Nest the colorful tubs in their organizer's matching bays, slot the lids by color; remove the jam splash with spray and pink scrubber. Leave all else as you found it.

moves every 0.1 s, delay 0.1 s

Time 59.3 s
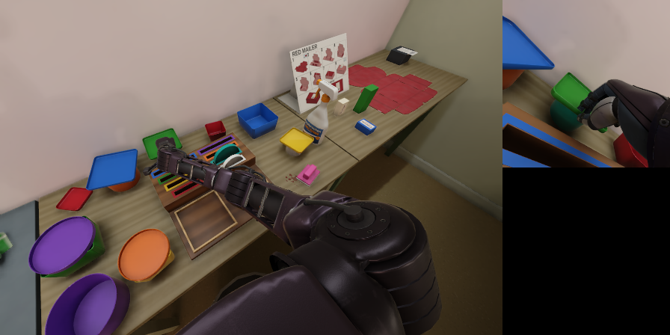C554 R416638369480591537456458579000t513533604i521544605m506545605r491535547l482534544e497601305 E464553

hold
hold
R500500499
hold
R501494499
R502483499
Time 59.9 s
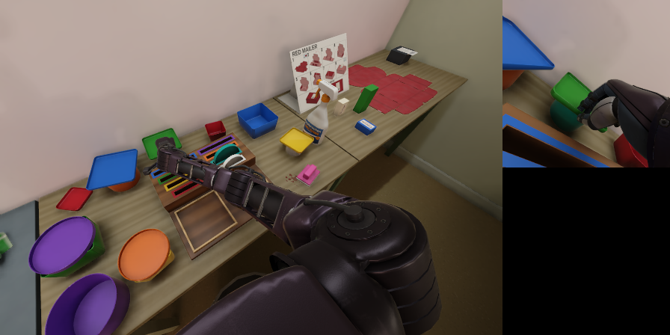C554 R416638369480591537456458579000t513533604i521544605m506546605r491535547l482534544e497601305 E464553

R505470500501498499500
R510462501502497497500
R518455503502496494500e521490520
R525449505503494491500e526485525
R531444506504492488500e529480528
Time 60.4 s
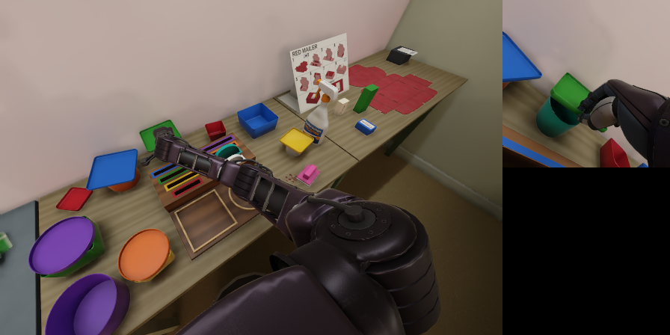C554 R420624370482591538452459577000t513533604i521544605m506546605r491535547l482534544e503599310 E464553

R533442506505490485500
R532447506506487482500
R529456505507484479500
R525469504508482477500
R519482503508481476500
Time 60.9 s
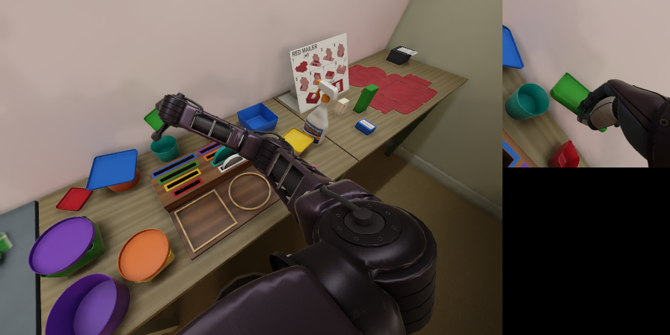C554 R436599373498590544429468562000t513533604i521544605m506546605r491535547l482534544e515588323 E464553

R514492502508481476500
R511498501508481477500
R510500500509480477500
R511501500509479478500
R511500500509479478500
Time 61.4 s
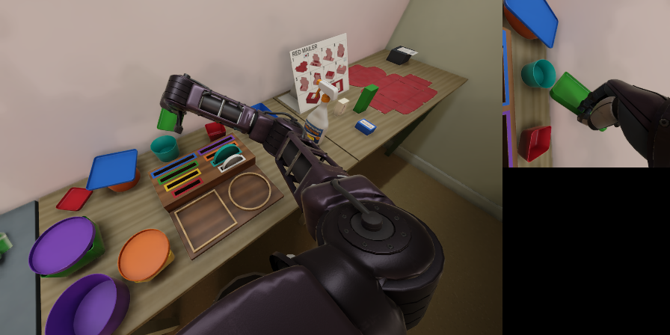C554 R444594375516579559405495532000t512533604i520544605m506546605r491535547l482534544e521579328 E464553

R511500500508479479500
R511500500508478479500
R511500500508478479500
R512501500509478480500
R511501500509477480500t504514495i497492497m499494498r500501499l500501499
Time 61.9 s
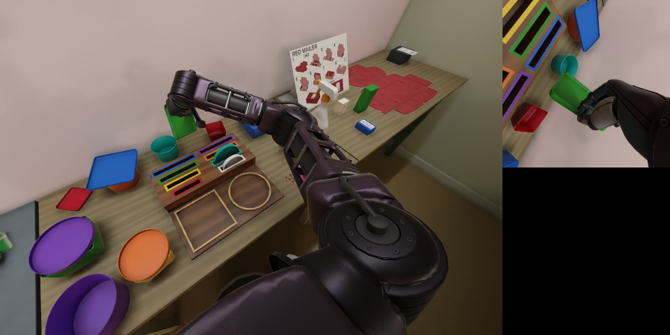C554 R449594377517563576404529497000t512533604i520544605m506546605r491535547l482534544e526573331 E464553

R511501500508477481500
R510500500508477481500
R509500500508477481500
R507500500508476481500
R506499500508475482500
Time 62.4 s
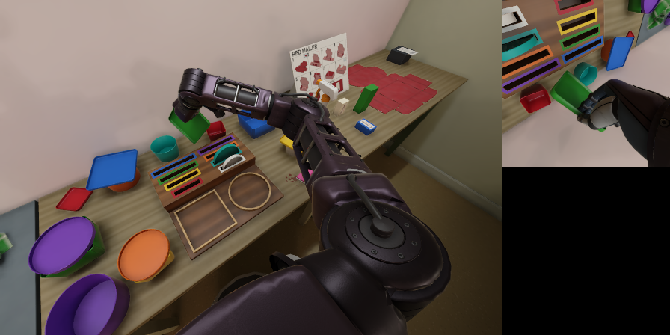C554 R454595378502548588426560470000t513533604i519544606m505546605r491536547l482535543e532568332 E464553

R506500499508475483500
R506500499508475483500
R506500500507475483500
R505499500507474484500
R505499501507474485500
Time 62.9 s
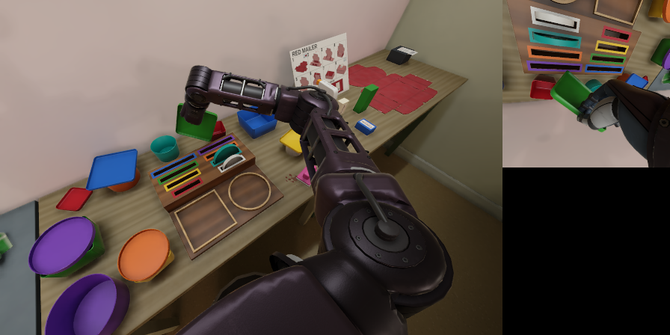C554 R456595378477539589464582455000t513533604i519544606m505546605r491536547l482535543e535564332 E464553

R506500500507474485500
R505499500507475485500
R504499500506478487500
R503499501505481490500
R502499500504487493500t502513495m499494497r500501500
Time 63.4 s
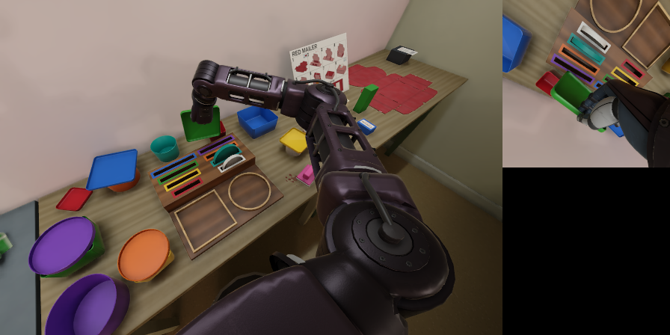C554 R458595379450538578505591458000t513533604i519544606m505546605r491536547l482535543e538561333 E464553

R501499499502493497500
hold
R500499499500500500500
hold
B500501500
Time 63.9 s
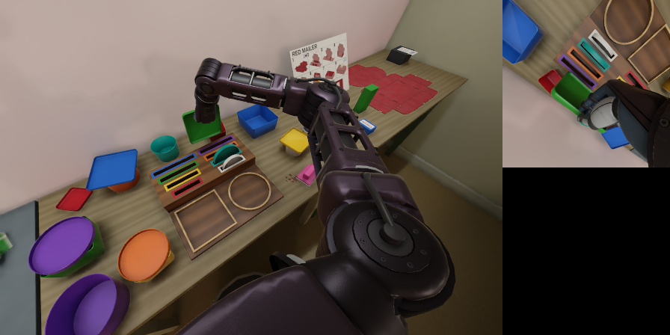C554 R458595379443539572515591463000t512533604i519544606m505545605r492536547l482535543e539560333 E464553

B498508500
B495522500
B492537500
B489548501
B488553501
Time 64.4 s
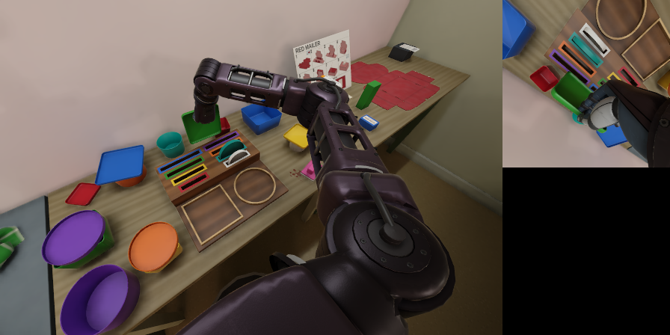C554 R458595378443539572515591462000t512533604i519544606m505546605r492536547l482535543e539560334 E464553

B488554501
B489548500
R502500501 B491538500
B494524500
B498510501
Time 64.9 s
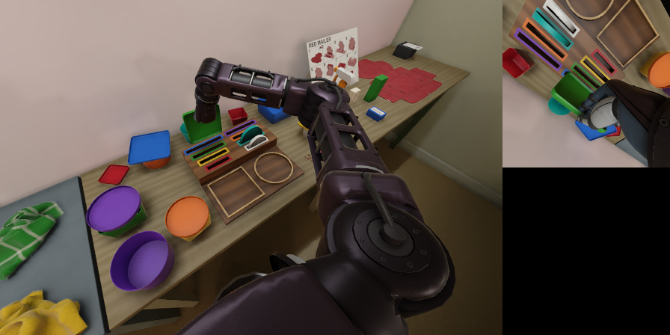C554 R459594379443539573515591463000t512533604i519544606m505545605r492536547l482535543e541560335 E464553

hold
hold
hold
hold
R498499497500500500500
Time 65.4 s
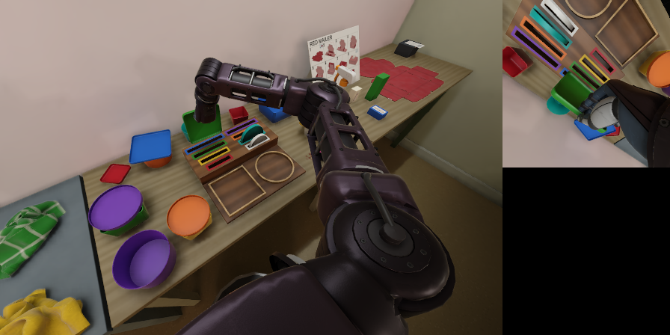C554 R458595379443539572515591462000t512533604i519544606m505545605r492536547l482535543e539560332 E464553

R500504499497500499500
R500509500493500499500
R499512500491499498500
R498512500491499497500e491497501
R499512500492500496500e490497501
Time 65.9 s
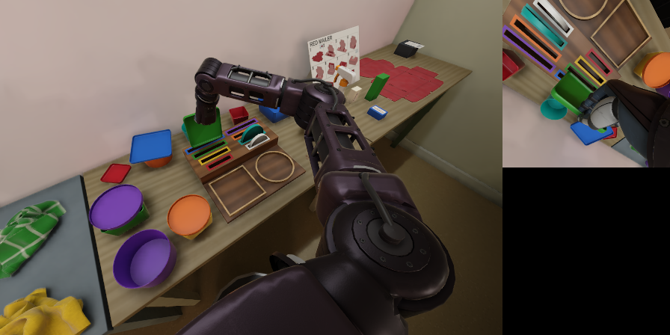C554 R458599379444547568517587454000t512533604i519544606m505545605r492536547l482535543e537561333 E464553

R499512500492500497500e490497501
R498511501494500497500t501513495i499492496
R498509503
R497508504499500499500
R497508505
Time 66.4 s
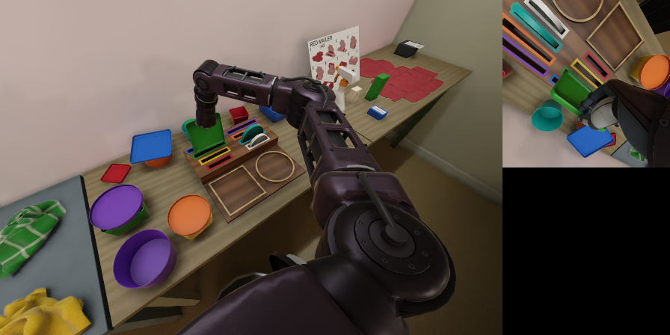C554 R458605380446556563521581446000t512533604i520543605m505546605r492536547l482535543e532560333 E464553

R497506504
R498506503
R500505500501500501500
R502504498502500501500
R504503495504500502500
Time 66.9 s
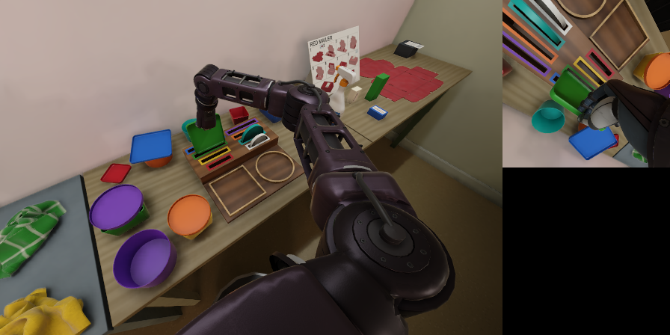C554 R457608382446555563521582446000t511533604i520543605m505546605r492536547l482535543e530562333 E464553

R504504493505500502500
R504505492505500503500
R504505493504500503500
R503506493504500502500t504515495i498495499m500496498
R502506494504500501500
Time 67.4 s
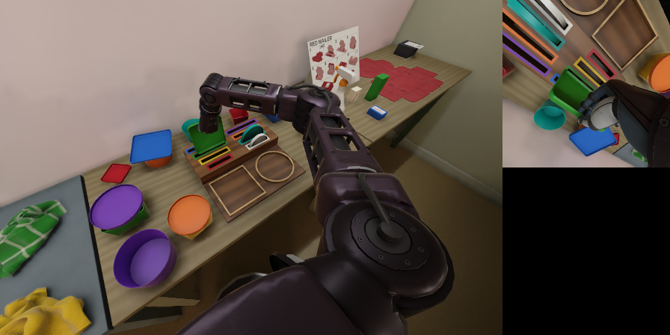C554 R458609380443547567517587453000t511531604i520541604m504544605r492536547l482535543e536564333 E464553

R501506495
Ri499497498m500498498
Rt503517494
Rm500498499
hold
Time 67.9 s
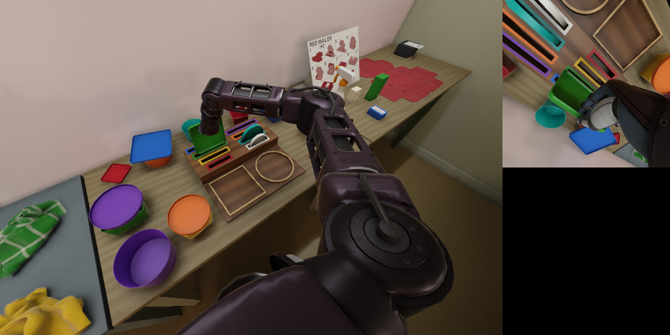C554 R459609379443544569516589456000t511530605i519541604m505544604r492536547l482535543e538564333 E464553

R500501499m500498499
R500493499
R499484498500500500500
R499475498502500501500i499494497m500495497
R500470497503501501500i499492497m500493497
R500469497503501501500
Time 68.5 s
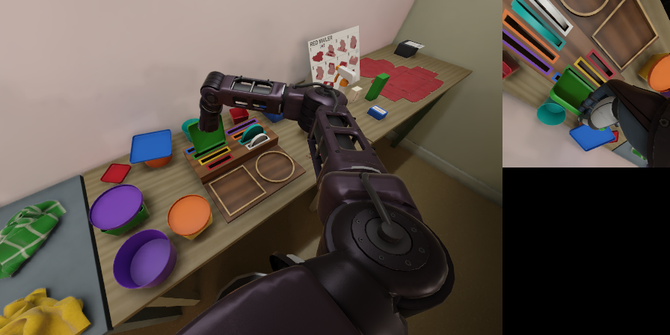C554 R459604378443544569516589456000t512533604i520544605m505546605r492536547l482535543e539562332 E464553

R500469498503501501500
R500469498503500501500
R500471498503500500500
R500475497502500500500e501484501
R499482497502500500500e503486500
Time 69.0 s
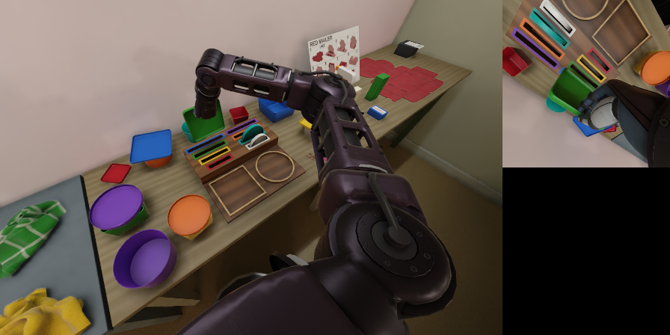C554 R460589378443540572514591461000t512533604i521543605m505546605r492536547l482535543e540556333 E464553

hold
R500497499
hold
hold
R499509499496500501500
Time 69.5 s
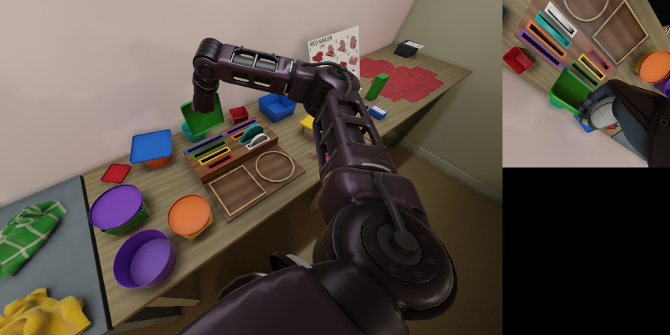C554 R460585378443539572514592462000t512533604i521543605m505546605r492536547l482535543e541553333 E464553

R498519499493501502500t504514495i497493497
R498527500491501502500
R498528500491500502500
R498528500490500501500
R499527500490500500500
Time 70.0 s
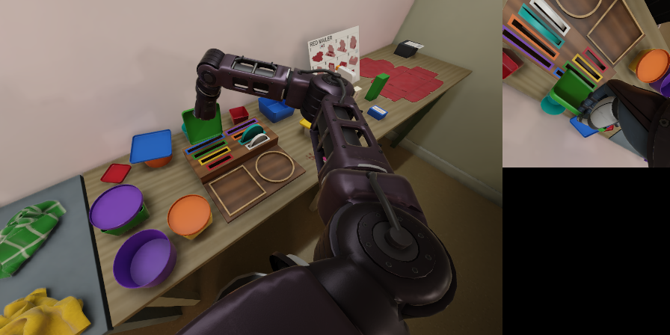C554 R459594378442545568511587452000t513533604i520543605m505545605r492536547l482535543e539557333 E464553

R498522501493501499500
R497517502496500499500
R497512504498500500500
R497509504
R497507504
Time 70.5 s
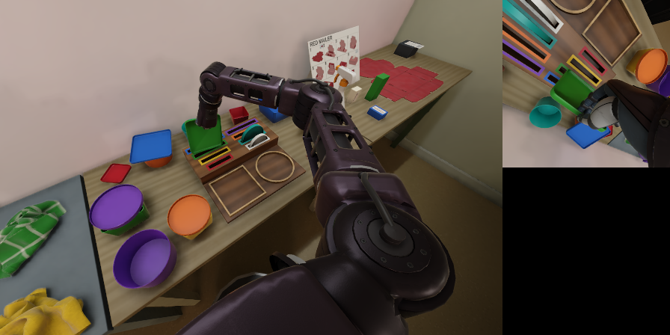C554 R458605380443552563512581443000t513533604i520544605m505545605r492536547l482535543e536561333 E464553

R497506504
R499506502501500500500
R502506499502500501500
R504506496503500502500
R506506494504500502500i499495498m499496498
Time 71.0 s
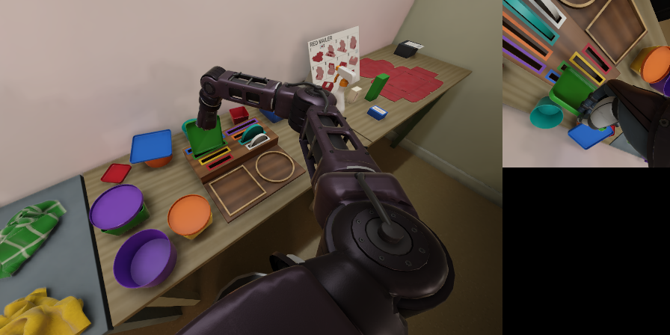C554 R457608382442551563511582444000t512532605i519542605m505544605r492536547l482535543e534563333 E464553

R506507493505500502500
R506508493505500502500
R506508493504501502500t506518494i499498499m500498499
R506508494503501501500t507518493
R505507496502500500500t509519493
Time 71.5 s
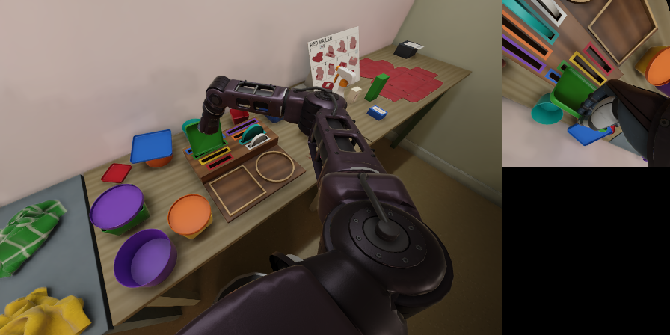C554 R458609379439542567506587451000t509530605i519540604m504543604r492536547l482535543e540565333 E464553

hold
Rt511519493
hold
hold
R503502500t511519493
R503498500t512519493
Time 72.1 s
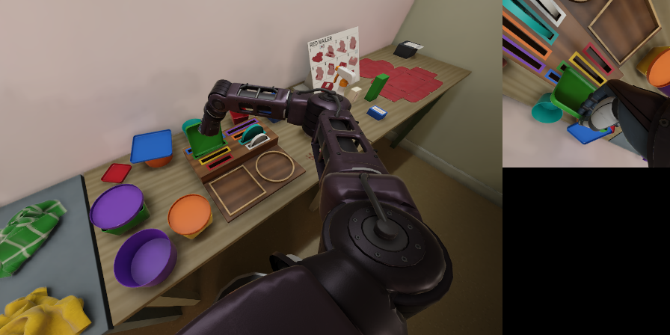C554 R459609379439540568505588453000t508530605i519540604m505543604r492536547l482535543e542565332 E464553

R503494501
R502492500e502491501
R499492501498501499500t509518493i499496498m500496498e499492501
R497493501497500499500t507516494i499493497m500494497
R496495501497500498500t506514494
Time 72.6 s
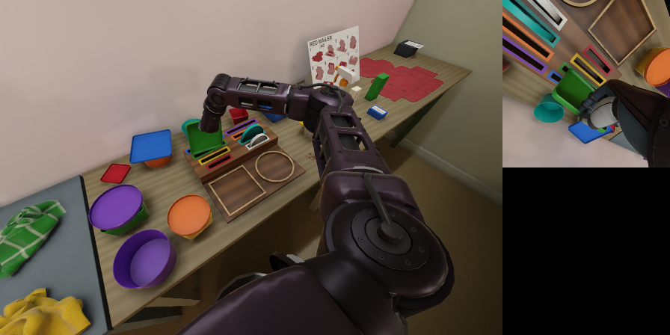C554 R459606379440542568506587451000t513534604i519545605m505546606r492536547l482535543e542562332 E464553

R497496502497500498500
R497497502497500498500
R497497502497500498500
R497497502497500498500
R497497502497500498500
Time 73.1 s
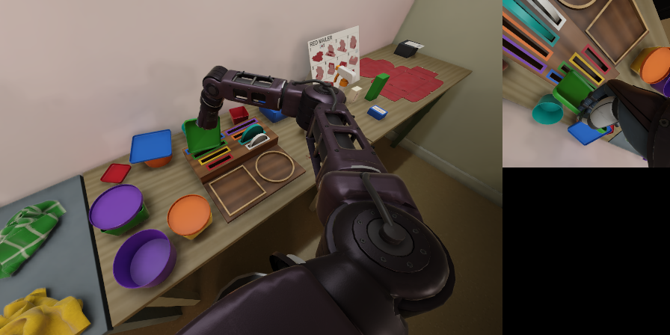C554 R458605380441548565509584446000t514534604i521545605m505546605r492536547l482535543e538561333 E464553

R497497502497500498500
R497497501497500498500t504513494i497491496m499493496
R498497501
R499498500
hold
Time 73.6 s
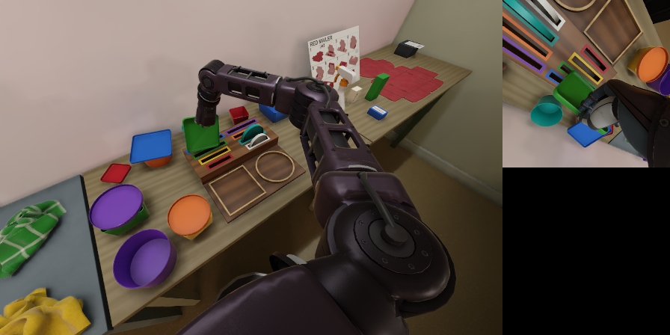C554 R457604381443553563512581443000t513534604i520544605m505545605r492536547l482535543e534560333 E464553

hold
hold
R500500498501500500500
R500500498501500499500
R500499499501500499500t504514495i498492497m500495498
R500499499501500499500
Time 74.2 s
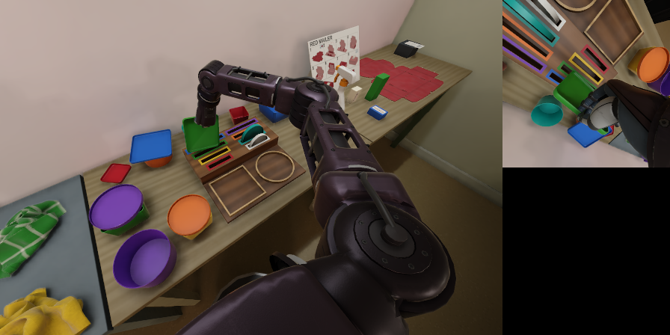C554 R457604381443552563512582443000t513534604i520544605m505545605r492536547l482535543e534560333 E464553

R500499499502500499500
hold
hold
R500499499501500499500
hold
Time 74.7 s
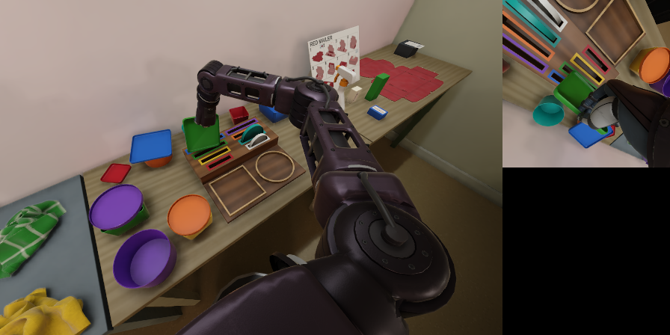C554 R457604382443552564513582445000t513534604i519545606m505546605r492536547l482535543e534560333 E464553

R500500498502500499500
Rt503513495m499494497
R501500499501499499500
R501499499501499499500
hold
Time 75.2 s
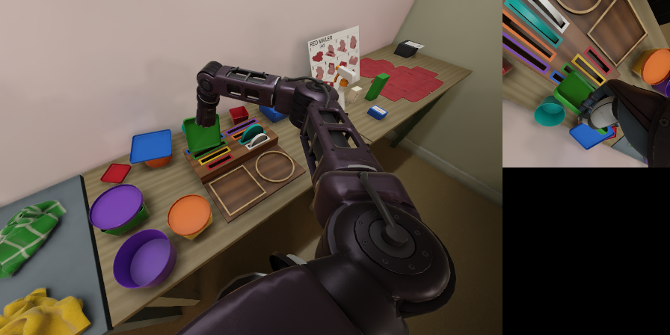C554 R457604382444551565515583447000t513534604i519545606m505546605r492536547l482535543e534560333 E464553

R500499498501500499500
R500499499501500499500
R499499499502500499500
hold
R500500498501500499500
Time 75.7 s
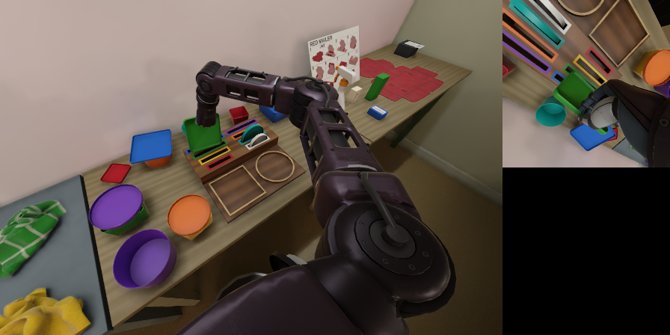C554 R457604382445551566516584449000t513534604i519545606m504546605r492536547l482535543e533560333 E464553

R501500498501500499500
hold
R500499499501500499500
R500499499501499499500
R500499499501499499500
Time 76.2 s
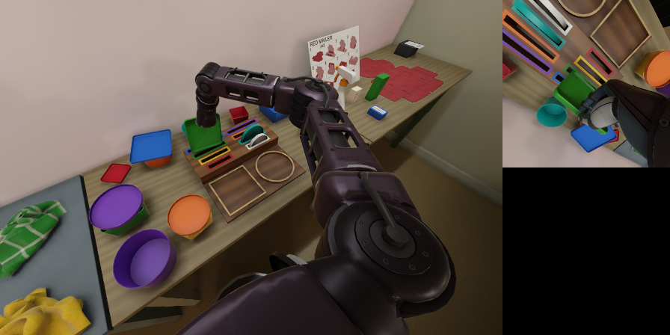C554 R457604382445551566518585450000t513534604i519545606m504546605r492536547l482535543e533560333 E464553

R500499499501500499500
R500499498502500499500t502513495
hold
R500500499501500499500
R500500499
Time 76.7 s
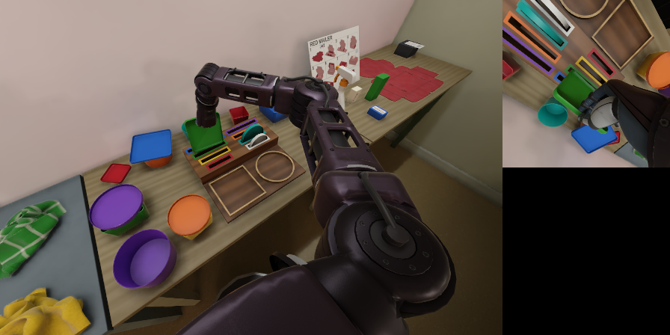C554 R458604382445550567519585452000t512534604i519545605m504546605r492536547l482535543e533560333 E464553

hold
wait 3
R501498498
hold
hold
hold
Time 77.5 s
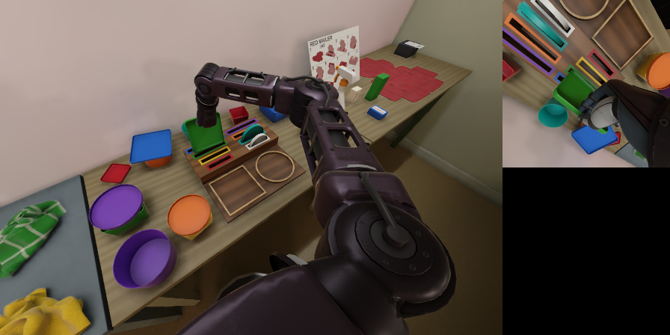C554 R458604382446550567519585452000t512534604i519545605m504546605r492536547l482535543e533559333 E464553

R499503499
R499507500501499501500
R499509502
R500508504501500502500
R501506502
R503505499501500501500
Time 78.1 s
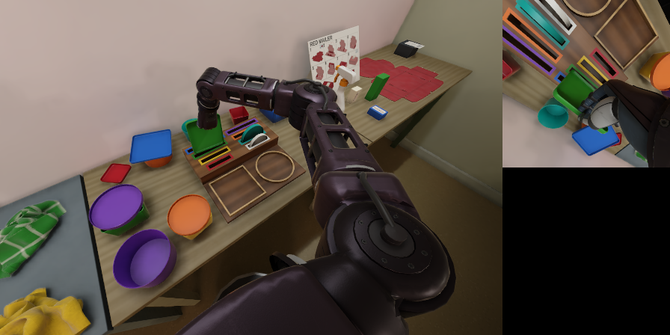C554 R458607383445549567519586452000t512534604i519544605m504546605r492536547l482535543e533561333 E464553

R504504495503500502500
R504503493505500503500
R504503492505500503500
R503503492505500503500
R503503493505500502500
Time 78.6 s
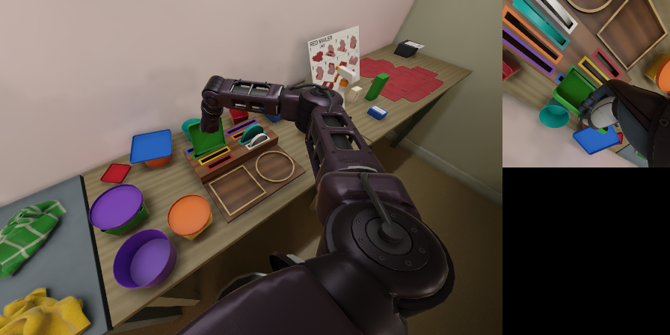C554 R459609382443543570515589457000t512534604i519544605m504546605r492536547l482535543e538563332 E464553

R502502493505500502500
R502501495
hold
hold
hold
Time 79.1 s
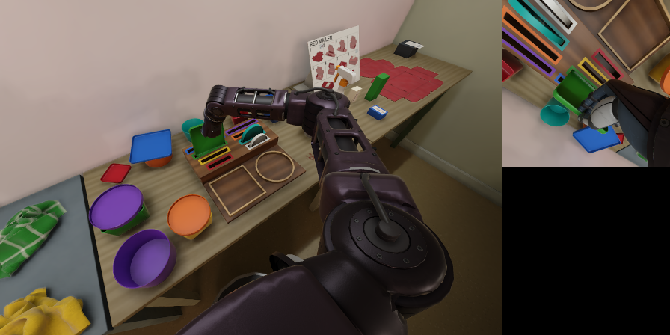C554 R460611380442538572513592462000t512534604i519544605m504546605r492536547l482535543e541564332 E464553

R499502496502499500500
R498505493505499500500
R498508491506500499500
R497508491506500498500
R498511492505500498500
R499515493504500499500
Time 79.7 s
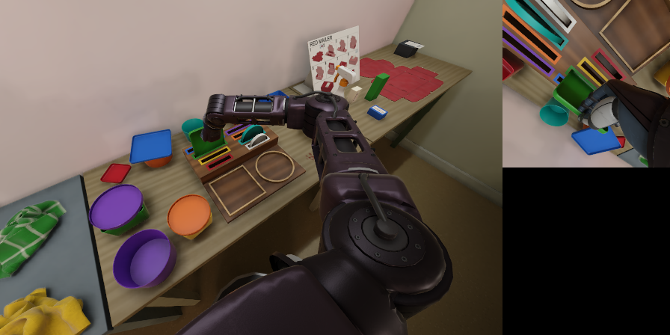C554 R460613377442533574514594469000t512534604i519544605m504546605r492536547l482535543e541566331 E464553

R500516495
R501514496
R501508497
hold
hold
